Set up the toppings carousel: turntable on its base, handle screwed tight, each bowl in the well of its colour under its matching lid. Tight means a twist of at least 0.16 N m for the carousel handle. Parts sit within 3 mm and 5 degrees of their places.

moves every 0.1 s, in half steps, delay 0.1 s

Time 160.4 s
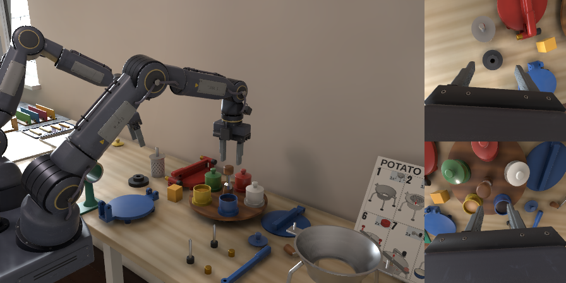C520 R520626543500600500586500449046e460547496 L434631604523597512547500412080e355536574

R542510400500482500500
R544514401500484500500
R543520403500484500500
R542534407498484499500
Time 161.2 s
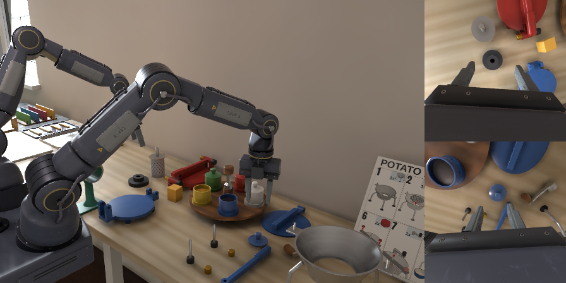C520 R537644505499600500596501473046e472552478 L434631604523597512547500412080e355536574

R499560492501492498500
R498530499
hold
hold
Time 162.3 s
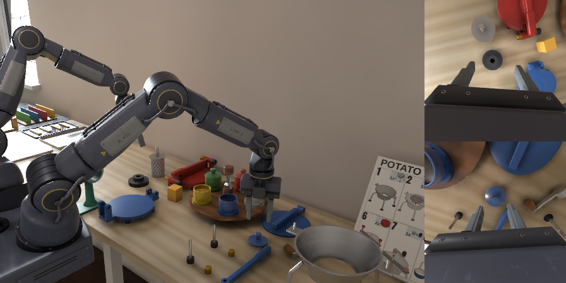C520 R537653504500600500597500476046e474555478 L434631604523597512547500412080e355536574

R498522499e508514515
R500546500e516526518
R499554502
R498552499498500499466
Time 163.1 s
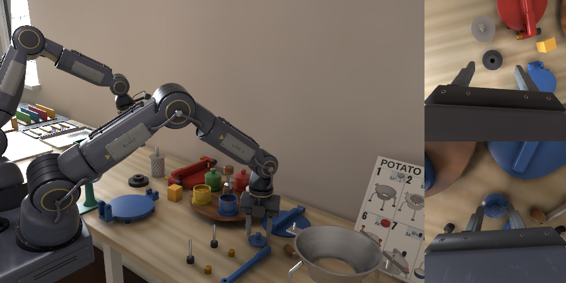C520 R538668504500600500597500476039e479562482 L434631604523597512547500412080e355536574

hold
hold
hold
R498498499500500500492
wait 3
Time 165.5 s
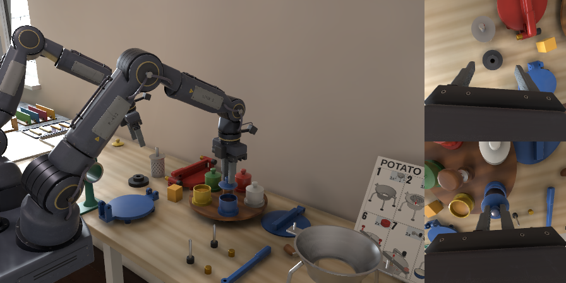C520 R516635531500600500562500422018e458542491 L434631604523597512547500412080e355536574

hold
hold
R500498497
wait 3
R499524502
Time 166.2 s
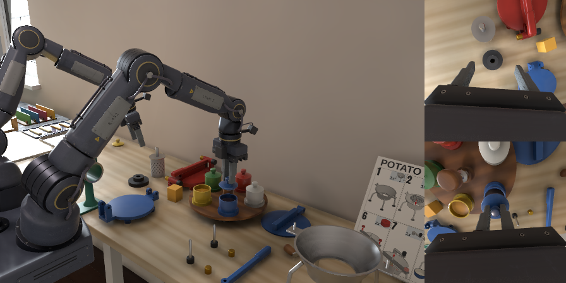C520 R516636531500600500562500422018e458543491 L434631604523597512547500412080e355536574

R500546503
R500548503
R499532502
R496524499
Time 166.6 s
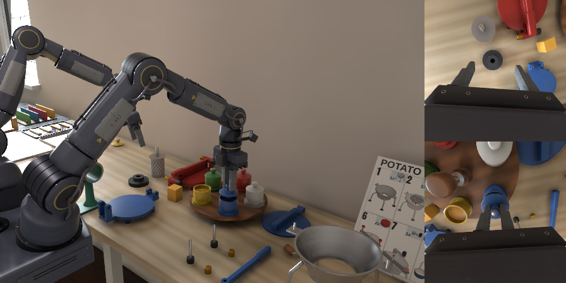C520 R517644532500600500562500422018e461546493 L434631604523597512547500412080e355536574

R497518497
R498510499
hold
hold
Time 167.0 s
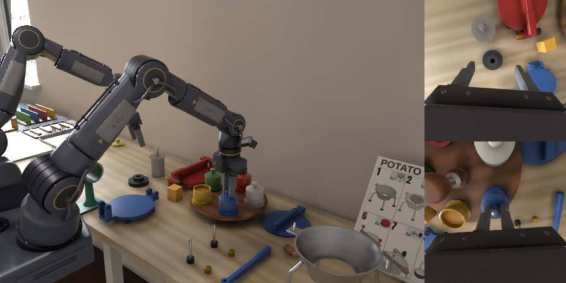C520 R516647532500600500562500422018e461547494 L434630604523597512547500412080e355536574

R498502499500500500524
hold
hold
hold
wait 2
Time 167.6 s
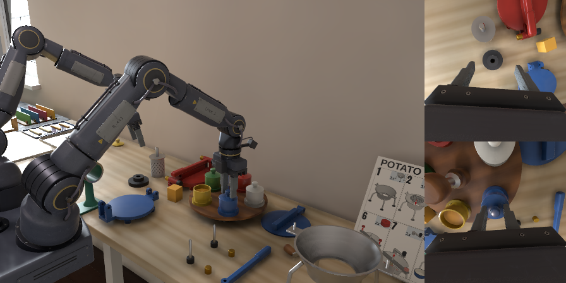C520 R517648532500600500562500422042e462547494 L434631604523597512547500412080e355536574

hold
hold
R501468498 L486502530501496498466
R506440492 L471506562504490495500
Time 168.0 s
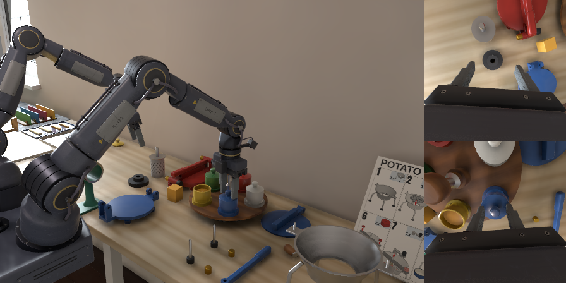C520 R516647531499600499562500422042e461547494 L434631604523597512547500412080e355536574

R518422476 L461510587504486493500
R531420460 L459512596505484491500
R541416451 L456512602506482490500
R541420451 L456510602508482491500
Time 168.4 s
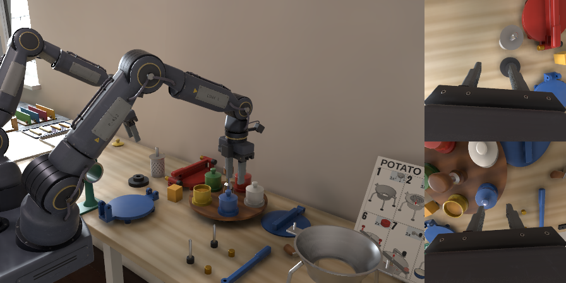C520 R523628524500600500562500422042e460542487 L425633626527594519558499419046e350539580

R540422450 L456510602508482491500e482522534
R537426453 L458510600508480491500e483524536
R531440460 L455510600511480491500
R523456472 L456510602511480491500
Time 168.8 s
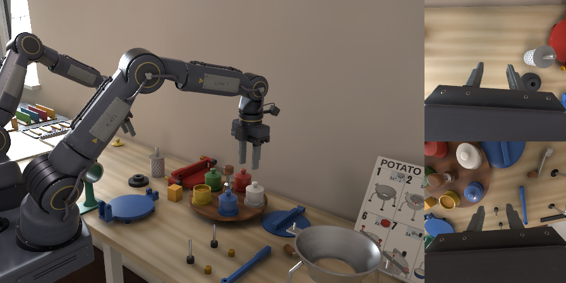C520 R531615516500600500562500422042e461542483 L417635646530592527568500427046e347542585

R509478486 L458510600509480492500
R502490494 L455510603509478492500
L455510600511480491500
L456510599512480492500
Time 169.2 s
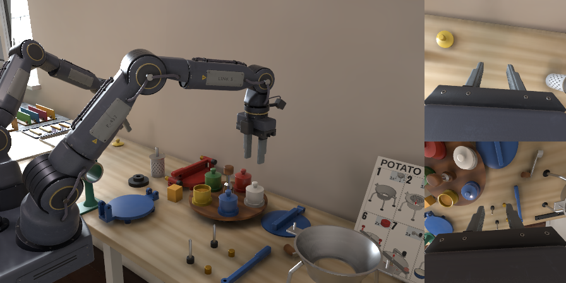C520 R533610513500600500562500422042e462542482 L407639671531587539579500439046e345551594

L455510598511480493500
R498500499 L455510600511480493500
L455512600511482493500
L455518600511482493500
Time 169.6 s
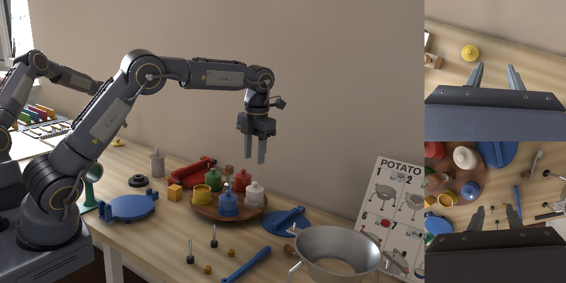C520 R533610513500600500562500422042e462542482 L397641693528582550587500451046e345561601

L457528595511482496500
L462538583511484496500
L474544556508488496500
L485544527505492497500
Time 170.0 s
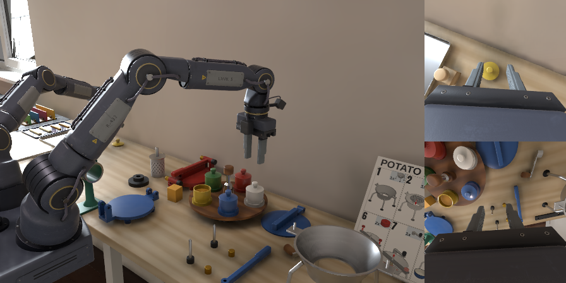C520 R533610513500600500562500422042e462542482 L390648709525578557592500461046e346573607

L496526507504496498500
hold
hold
hold
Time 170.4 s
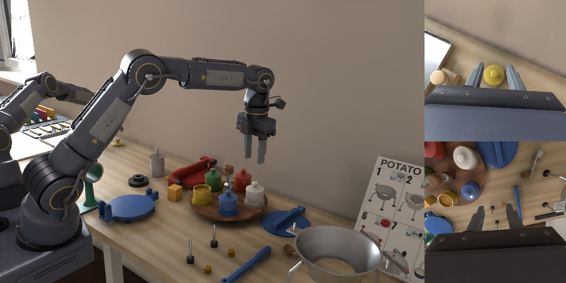C520 R533610513500600500562500422042e462542482 L389653712524577560593500463046e347579609

hold
hold
L500498497
L501498496
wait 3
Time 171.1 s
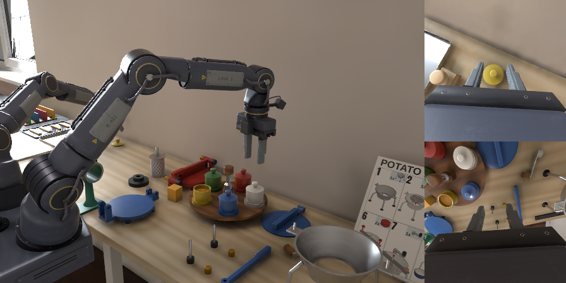C520 R533610513500600500562500422042e462542482 L389653711524577560593500463046e347579609

L498522499
L498546499
L498554499
L497548497500500500466
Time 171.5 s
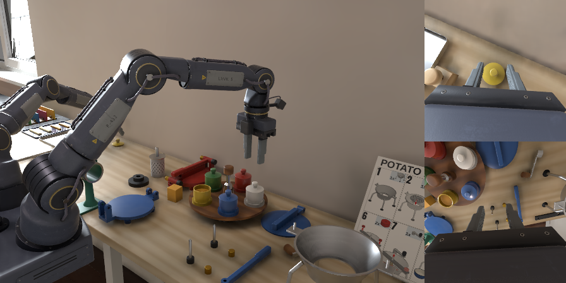C520 R533610513500600500562500422042e462542482 L389660711524577559593500463046e347582610

L497540497
L500530497
L500514497
hold
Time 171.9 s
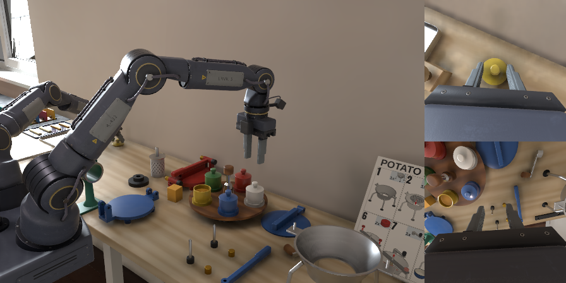C520 R533610513500600500562500422042e462542482 L389668711524577559593500463035e348588611

hold
hold
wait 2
L498496499500500500492
hold
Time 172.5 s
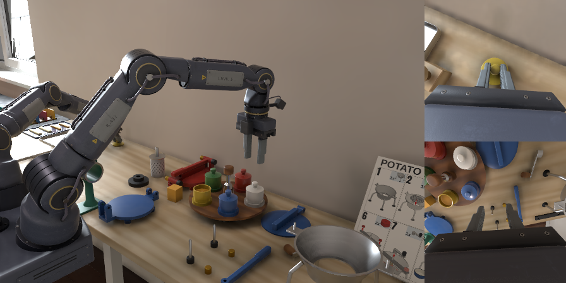C520 R533610513500600500562500422042e462542482 L389668711524577559593500463019e348588611

L500498497
hold
L500480497
L501446496500502500500
L507416488500504500500
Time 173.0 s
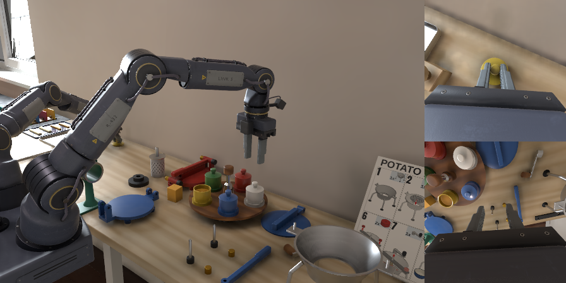C520 R533610513500600500562500422042e462542482 L389667711524577559593500463019e348587611

L518402473500508500500
L527406455500510500500
L540420437500510500500
L549438423500510500500
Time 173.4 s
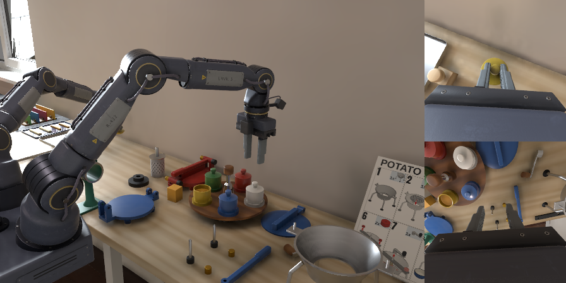C520 R533610513500600499562500422042e462542482 L394646705527577558591500457019e346567604

L554454414500512500500
L556466411500512500500
L559474408500512500500
L560478407500512500500
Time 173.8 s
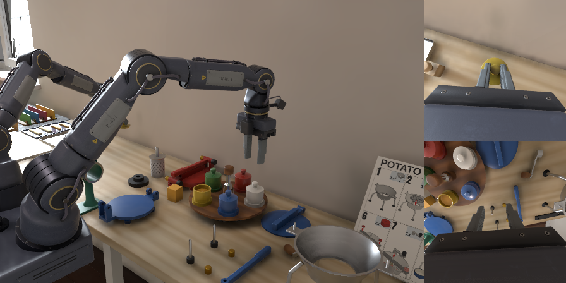C520 R533610513500600499562500422042e462542482 L406637686532576556587500450019e350553594

L560480407500512500500
L561482405500512500500
L559484408500512500500
L560486407500512500500
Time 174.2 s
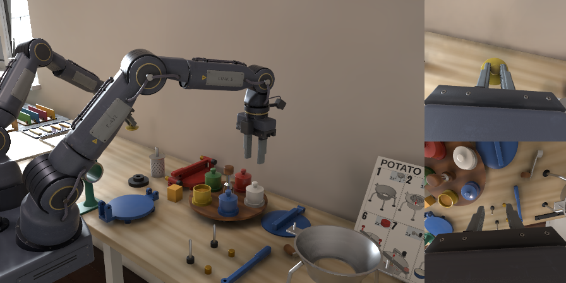C520 R533610513500600500562500422042e462542482 L419633666537576553582500442019e356544584

L558486405498512499500
L558486405500514500500e523480460
L560486407500514500500
L561488405500512500500
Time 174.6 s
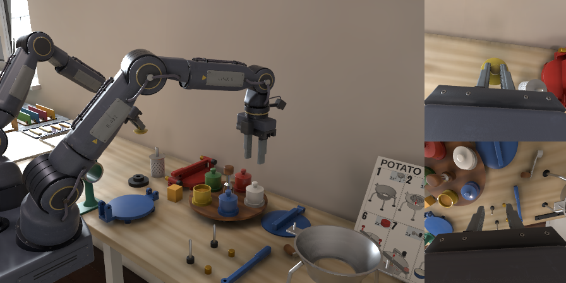C520 R533611513500600500562500422042e462542482 L432630646542576549576500435019e361538573

L557488407500512500500
L558488405499514502500
L560486404498514499500
L557488407498512499500
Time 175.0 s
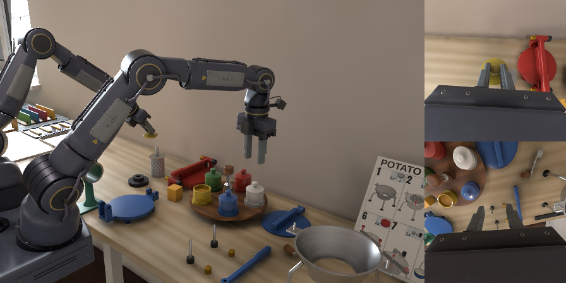C520 R533610513500600500562500422042e462542482 L446628626546577544569500428019e367535563

L558488405500512500500
L560490407500514500500
L560488407500514500500
L557488407500512500500
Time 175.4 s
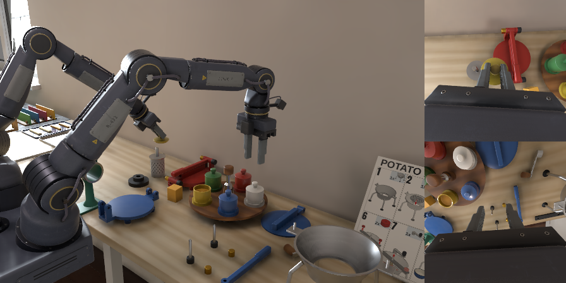C520 R533611513500600500562500422042e462542482 L459626605551577540562500421019e373534553

L558488405500512500500
L558490405500512500500
L558492405498512499500
L557494407500512497500
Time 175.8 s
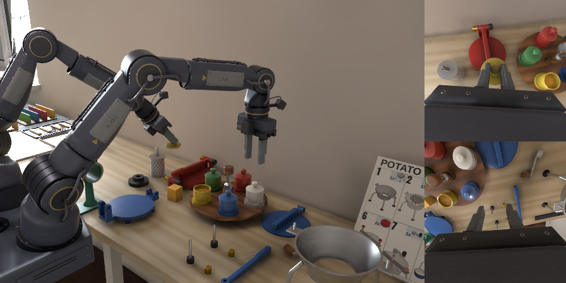C520 R533611513500600500562500422042e462542482 L473624585553577535555500416019e379535543

L557494407501512498500
L558496405500512500500
L557502407500512500500
L555516410500510500500
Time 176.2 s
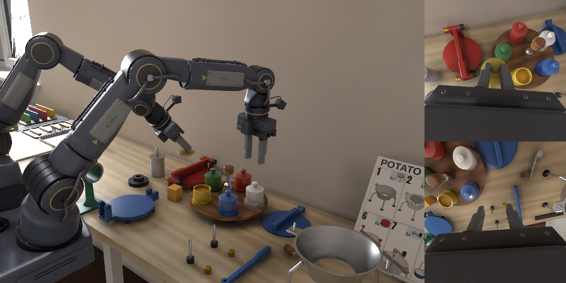C520 R533611513500600500562500422042e462542482 L486623565556577530547500412019e386539534

L551534415498510499500
L538546433498510499500
L521550463
L505538488501504498500
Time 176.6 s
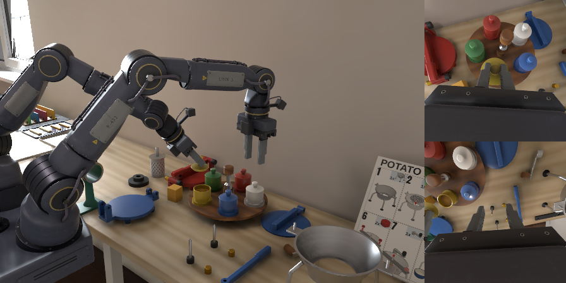C520 R533611513500600500562500422042e462542482 L495630549558577526541500409019e393545528

L498518496
hold
L497498500
hold
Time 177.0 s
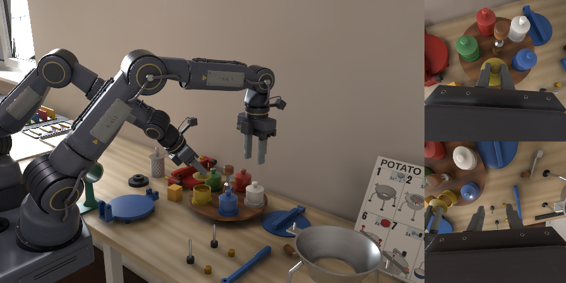C520 R533611513500600500562500422042e462542482 L496635548559577525540500408019e396548527

hold
hold
L496498502
hold
hold
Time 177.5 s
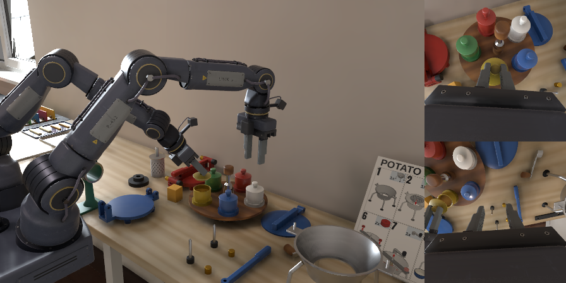C520 R533611513500600500562500422042e462542482 L496635548559577525540500408019e396548527

hold
L497522500
L497544500
L496544502
L497530500
